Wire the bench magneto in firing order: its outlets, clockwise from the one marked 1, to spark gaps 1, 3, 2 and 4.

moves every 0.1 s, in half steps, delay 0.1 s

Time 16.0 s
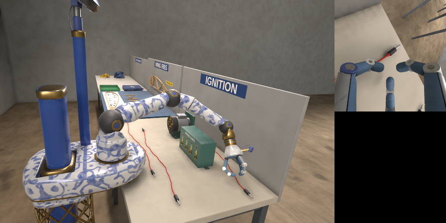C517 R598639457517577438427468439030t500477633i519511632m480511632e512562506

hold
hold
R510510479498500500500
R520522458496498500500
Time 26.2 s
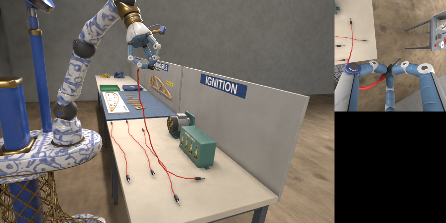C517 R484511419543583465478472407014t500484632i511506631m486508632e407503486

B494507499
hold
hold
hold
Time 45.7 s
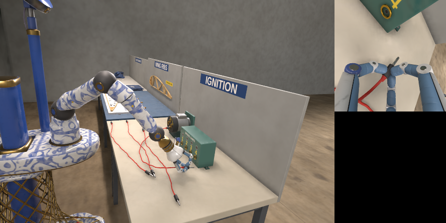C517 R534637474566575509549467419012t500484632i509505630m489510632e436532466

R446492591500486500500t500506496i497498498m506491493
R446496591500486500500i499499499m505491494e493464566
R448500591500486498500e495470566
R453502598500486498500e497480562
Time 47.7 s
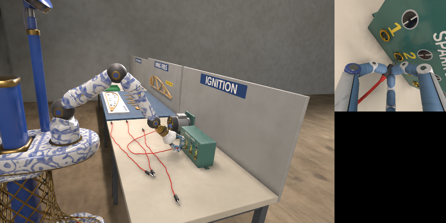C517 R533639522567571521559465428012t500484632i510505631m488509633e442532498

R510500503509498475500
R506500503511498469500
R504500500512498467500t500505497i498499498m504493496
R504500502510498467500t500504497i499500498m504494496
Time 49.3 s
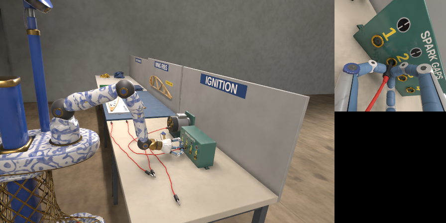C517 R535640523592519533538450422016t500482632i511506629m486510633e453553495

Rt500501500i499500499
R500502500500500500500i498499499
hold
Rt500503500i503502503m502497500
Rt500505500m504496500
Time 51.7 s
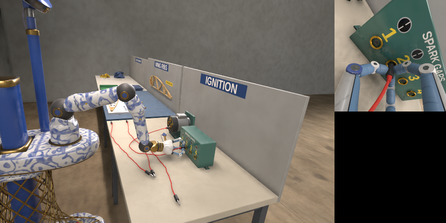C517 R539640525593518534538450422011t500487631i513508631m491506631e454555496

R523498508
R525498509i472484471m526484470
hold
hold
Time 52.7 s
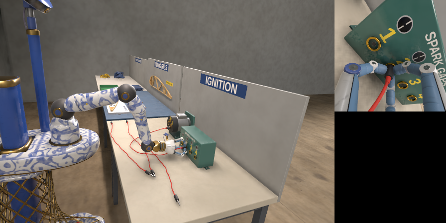C517 R541640525593518534538450422014t500484631i513508630m490507631e454555496

R456482483500498502500t500495499i505503501m494503500
R442472480500492504500t500494500i505503502m491504501e483454488
R437462485497480508500
R440456496495472512500t500498501
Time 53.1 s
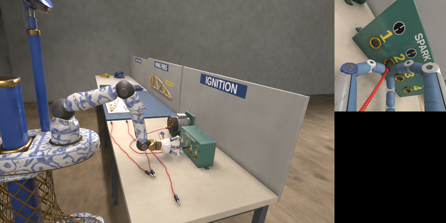C517 R531636522591520537542451424026t500478631i518511631m483510631e450545493

R444464514495468514500t500500501m499501501
R450478533493466513500i501500501
R455486546491464513500
R459492550491464513500
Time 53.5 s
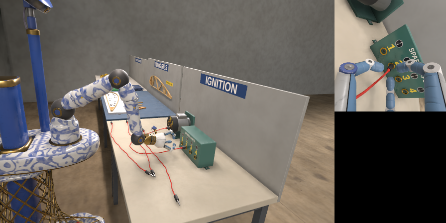C517 R519630527578530555563452439030t500477632i519511632m480512632e444534491

R458496554491464511500
R460498554489464511500
R460498554487464511500
R460498554487464511500
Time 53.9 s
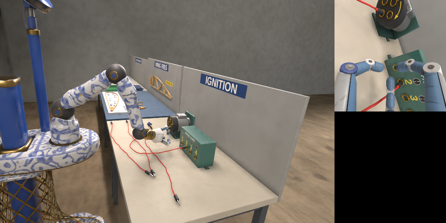C517 R510629539558541570580454461030t500477633i520511633m481512632e441530493

R462498554487466509500
R462500554487466509500
R462500554487466509500
R462500552487466507500
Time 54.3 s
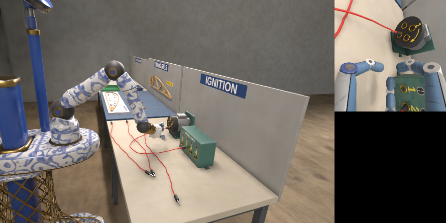C517 R501630551536552577589457487030t500477633i520511633m481512632e439527498

R460500554485466504500
R460500554485466504500
R462500552483466504500
R462502552484466502500
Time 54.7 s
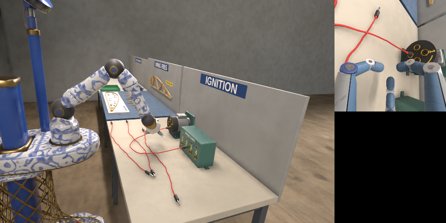C517 R492630563515561578590460515030t500477633i520511633m481512632e437526506

R460504554484466500500
R462508554486466501500
R464512557486466501500
R464516558484468498500
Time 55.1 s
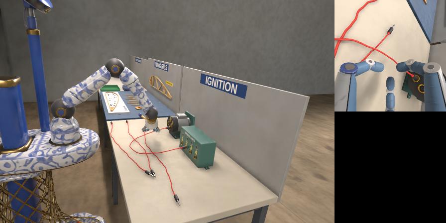C517 R483632574496570571584464541030t500477633i520511633m481512632e436528516

R463522564486472499500
R467526565490478499500
R474528554494488499500
R484524539
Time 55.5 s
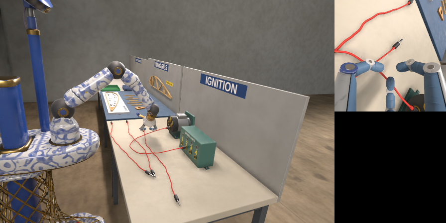C517 R475637588483576562574468560030t500477633i520511633m481512632e435532527

R492512521
R497504506
hold
hold
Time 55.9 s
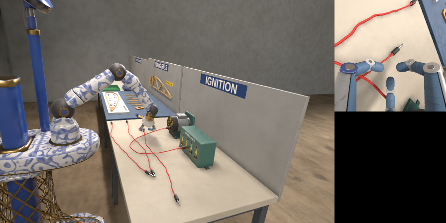C517 R474639592483577562573468560030t500477633i520511633m481512632e435533528

R500500500
hold
R495506514500498500500
R486516537
R480524556500498500500
R477530562500498500500
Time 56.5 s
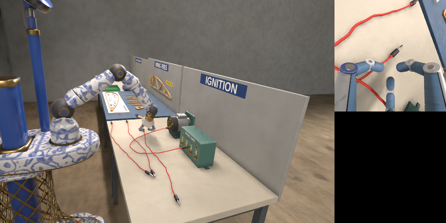C517 R472642598482577562573468561030t500477632i520511633m481512632e435537532

R480530552
R484528539
R491522525
R495516514
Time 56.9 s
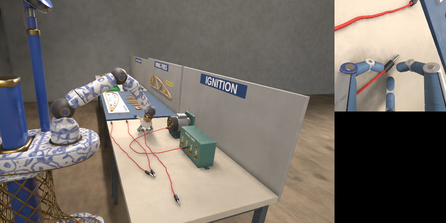C517 R468648608482577561572468561030t500477633i520511633m481512632e435542538

R497508506
hold
hold
Rm499499500
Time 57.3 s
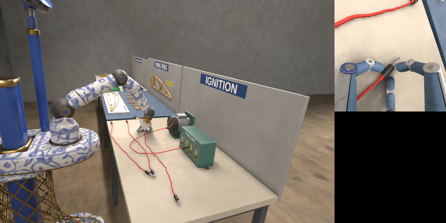C517 R468650609482577562572468561030t500477632i520511633m481512632e435543539

hold
R500502500502498500500t500505500i495498500m503497500
R500504500
R500504500502498500500t500505500i495497500m503497500
R500504502502498502500t500504500i495497499m503497500
R500504502504498502500i496497500m503497501
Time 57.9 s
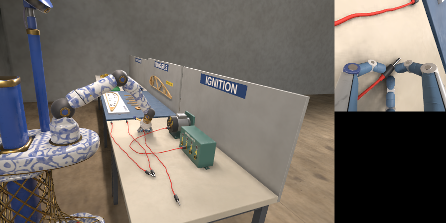C517 R468650609481576562571467562020t500482632i515509633m485510632e436544538

R498506502t500503500m503497501
Rt500500499i498499499m501498499
Rt500503497i495497496m504496496
R498498502t500506496i491495493m508493493
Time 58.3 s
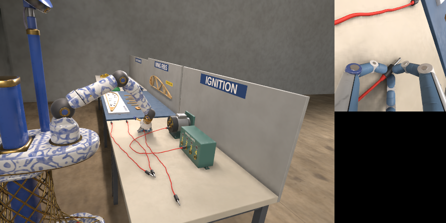C517 R468650609481575563571466562014t500484632i512507632m487509632e436544538

R500482502t500507496m508493493
R502462500502504500500t500505496i497498498m507493494
R506442497502512500500t500504497i502501503m505494495
R509438495502520502500t500505497i504502505m505493495e480450476
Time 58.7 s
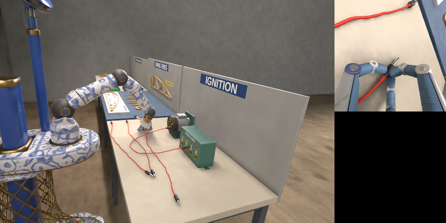C517 R468645609482575564572466560010t500484632i506503627m487509632e434539536

R509446495504528502500i503502504
R511456493506534501500i501501501
R511462491508536499500i499500499
R511464487510536499500
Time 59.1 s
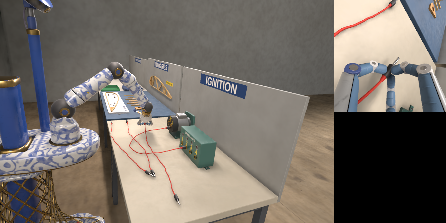C517 R471633608496572569584465541013t500484632i510505631m487509632e430529530

R514468481510536499500m505492494
R517474476510534499500
R517478472508534499500
R519484468506536499500t500505496i500500501
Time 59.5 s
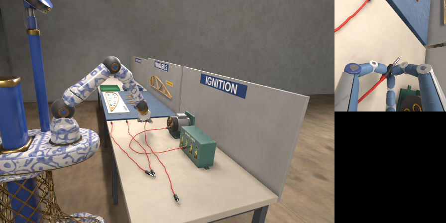C517 R474627603516566573591462515013t500484632i509505630m487509632e427522523

R520488466504536498500
R520492464502536498500
R520496464500536498500
R520498464498538500500t500506496m506492493
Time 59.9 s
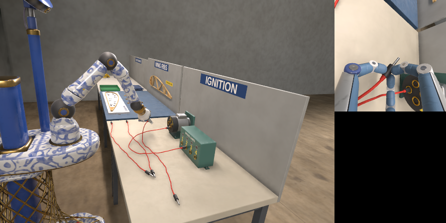C517 R479625596535564568592461489013t500484632i510505631m487509632e421518525

R520498464496538502500t500507495i498499499m506491492
R522500466494538503500i497499499m507490492
R526500467491536505500t500508495m508490492
R527500471491536505500
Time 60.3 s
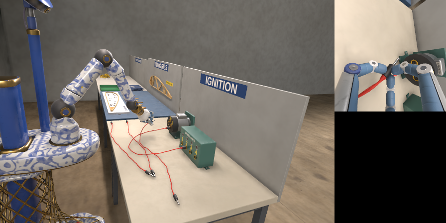C517 R484625588551567555586463466013t500483632i509505631m487508631e415516530

R529502473493536505500
R533504475493536505500
R536504480493536505500
R544504487496536504500
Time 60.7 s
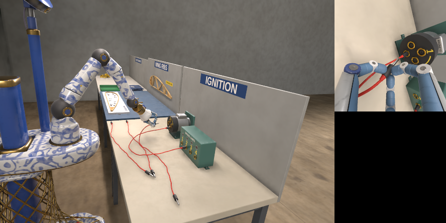C517 R490626581559572537576465446012t500484632i509505631m487508631e410517537

R553508494498534502500t500508494i499499500m508490491
R556508500498524500500
R550508507498512500500
R535506508i500499501
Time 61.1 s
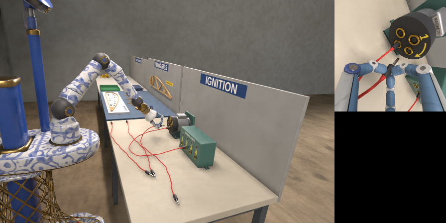C517 R501627580564573523564466432012t500483632i509505631m487508631e410524546

Rt500507495i501500501m507491492
Rt500506496i502500501m506492494
hold
Rt500506495
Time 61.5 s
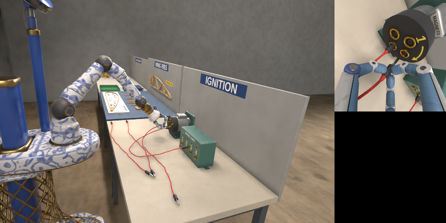C517 R504628581564573523564465431013t500483632i510505632m487508631e411525546

R502500500
hold
hold
hold
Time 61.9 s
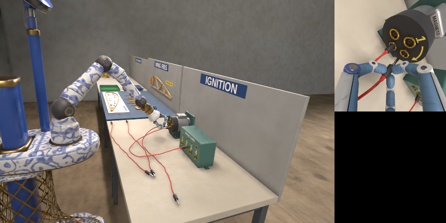C517 R505628581564573523564465431014t500483632i511505632m487508631e411525546

hold
R508500501502504496500
R516500502503506492500
R519500506503504494500
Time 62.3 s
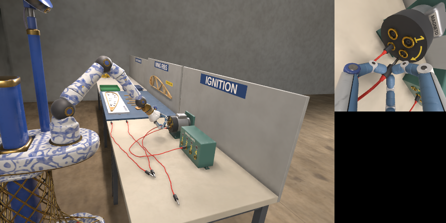C517 R507628581567571522561465429014t500483632i511505632m487508631e411527548

R521498506
R519500506
R517500508502500498500
R514500505511502489500
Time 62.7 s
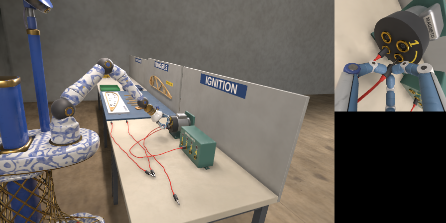C517 R511628582568570522560465429014t500483632i511505632m487508631e413529549

R512500501520504480500e501512512
R508500501525504474500t500504498i496499497m504495497e500518516
R504500500527504475500i497500498m503496498e504520515
R502500500527504475500i498500498m503496497
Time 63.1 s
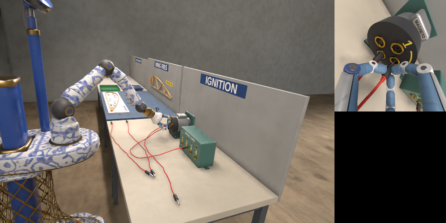C517 R513627583579554530552468421013t500483632i509505630m487509631e414532551

R502502498525502474500i499499499m504495497
R502500500516502484500t500505497i498499498m505494495
R502500500t500504498i499500499m504495496
Ri501500500m504495497
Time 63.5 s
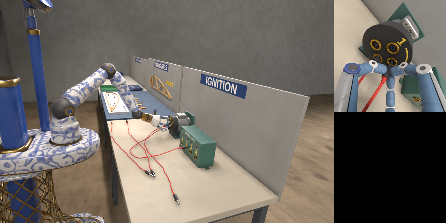C517 R513627583585540535547472417011t500483632i507504629m487509631e415536554

R502500500t500505498i500499500m504494496
Rt500505497i499499499m505494495
Rt500506497i497499499m506493495
Rt500507496i497499498m507492494
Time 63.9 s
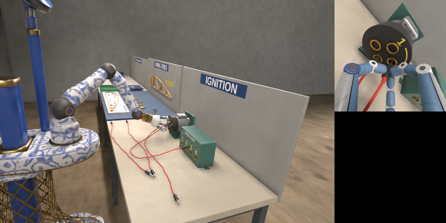C517 R513627583585540535547472417011t500483632i507504628m487509631e415536554

Rt500508496i497498498m508491494
R502500500502500498500t500506497i498499499m506494496
R500502500511500491500t500502499i499500500m502498499
R500506500520502482500t500499500i501500500m500500499
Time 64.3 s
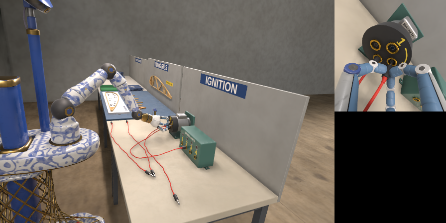C517 R513627583586536536547473416011t500483632i506504628m487509631e416538554

R500512500525504476500t500498500i502501500m499501500
R498516500525504476500e511562529
R498514500516502484500e506544521
R498508502
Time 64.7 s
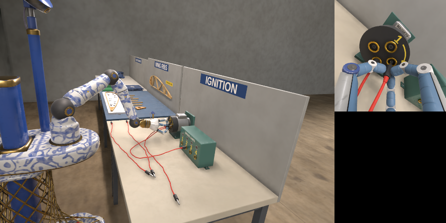C517 R513629583591517538541480411016t500481632i511505629m486510631e418548559

Rm500499500
Rt500501500i496499499
Rt500503500i502503503m500498501
Rt500505501i503503504m502498502
Rt500502501i503502503m503498501
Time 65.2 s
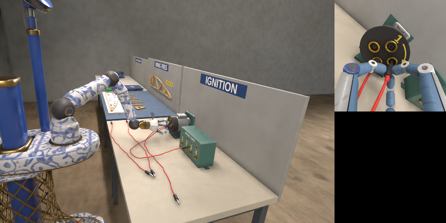C517 R513629583591516538541480411015t500484632i512507632m486508632e418548559

Rt500499500m504498500
Rt500504497i494496496m505496496
Rt500514490i483490486m516490486
Rt500519486i477487479m521488479
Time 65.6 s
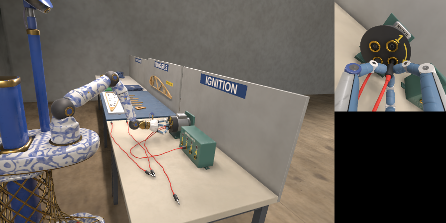C517 R513629583591516538541480411012t500485632i513507632m489506632e418548559

R500500500t500517488i478487480m520488481
Rt500519486i475485476m521486478
Rt500520484i473484472m523485475
R502502500t500522482i471483468m525484471
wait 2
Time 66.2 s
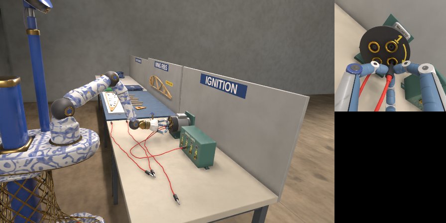C517 R513629583591515538541480411011t500487631i513508632m490507631e418548559

R506500503
R510498503
R515498506
R521500508
R523500508
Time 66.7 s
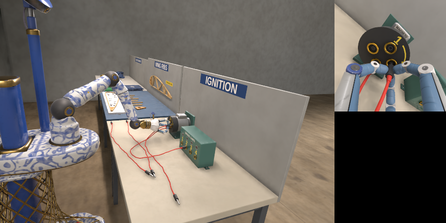C517 R515629584591516538541480411011t500487631i512508632m490507631e419549558

R523500508
R529502509
R531502509t500522481i472483469m527484470
R523500509
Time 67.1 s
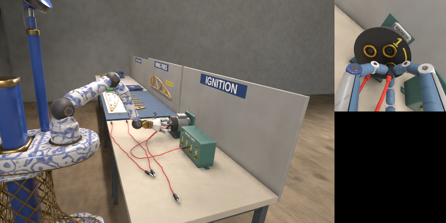C517 R518629585591516538541480411011t500486631i512508631m490507631e420550558

R523500509
R525500509
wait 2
R521500506t500512492i483490488m516491488
R517500506t500501500i499499500m501499500
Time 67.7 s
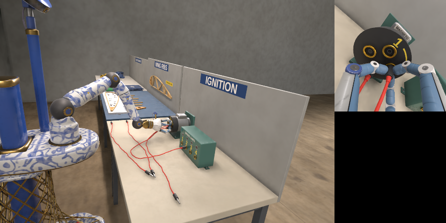C517 R518628585591516538541480411011t500486631i512507631m489506630e421550558

R515500506t500499500i500500501m500501500
R512500503t500499500i501501500m499501500
R492498495t500498500i502501501m499501500
R475494489t500498500i503502501m498501500
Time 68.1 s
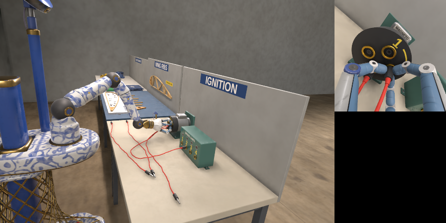C517 R519629585591516538541480411015t500483631i513508630m488507631e421549558

R452484483498502504500t500494500i506504501m493504501e472466503
R436476475495502508500t500493500i505503501m493504501e460448498
R442470462492504517500t500495501e460426480
R453470447489508525500t500499501i502501501
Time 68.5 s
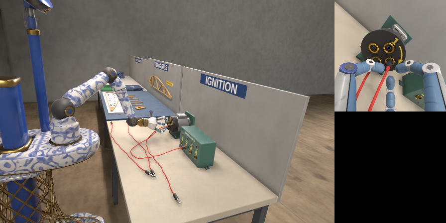C517 R507624580590523536541480411029t500476632i518511631m481511632e414538556

R471478435487514527500m499500501
R487486428487516527500
R498492427489518527500
R502496428489520527500
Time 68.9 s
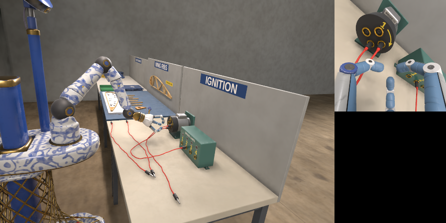C517 R503622564587543524535480408030t500477633i519511632m480511633e409524547

R506498428491520527500
R508498428491520527500
R508498428493520525500
R506500428495520526500
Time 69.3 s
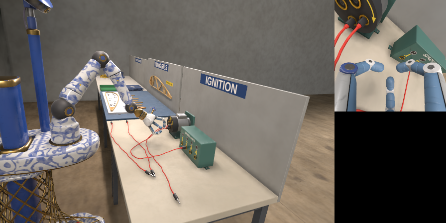C517 R503622548579561509525481405030t500477633i519511632m480511633e409518539

R506500428495520526500
R508498428495520526500
R506500428497520526500
R506500426499522524500
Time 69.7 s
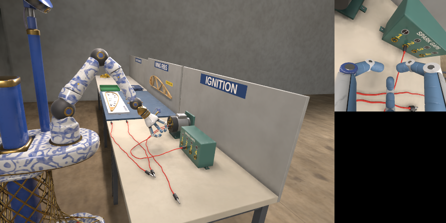C517 R504623532566575497515483403030t500477633i519511632m480511633e410515534

R506500420498526520500
R507500414496528516500
R505498410495530510500
R506498404491532505500
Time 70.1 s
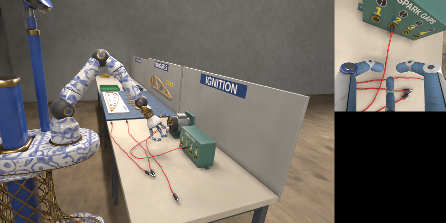C517 R505623514555582484497482402030t500477633i519511632m480511633e412517535

R506498402490534503500
R506500404490534501500e522532522
R504500402492534499500
R504498402492534499500
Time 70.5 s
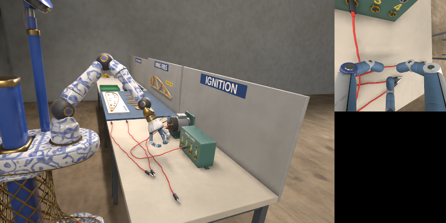C517 R506623492547582466473477407030t500477633i519511632m480511633e417523538

R504500404490534501500
R506502406490534501500
R506506404492534499500
R506514402492532499500
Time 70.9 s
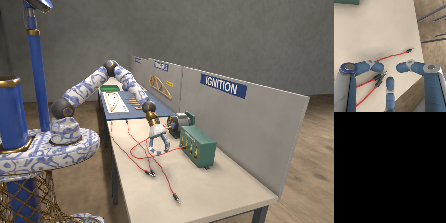C517 R506624470535579451450471418030t500477633i519511632m480511633e426533540

R508526406492530499500
R512538409494528499500
R515550419496520498500
R513554433496512498500
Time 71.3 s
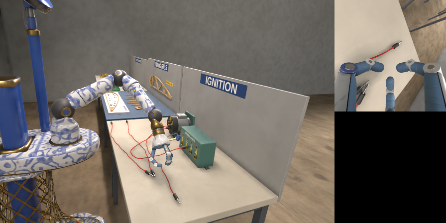C517 R509632451525577441435468431030t500477633i519511632m480511633e439546535

R511546453
R507536471500500500500
R504520484
hold
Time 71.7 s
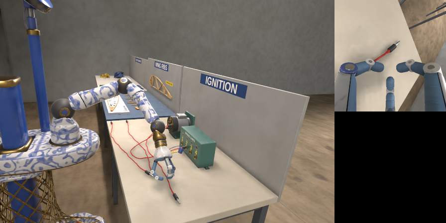C517 R511639443523577440433468433030t500477633i519511632m480511633e445552530

R500500502
hold
R502502496
R516512480
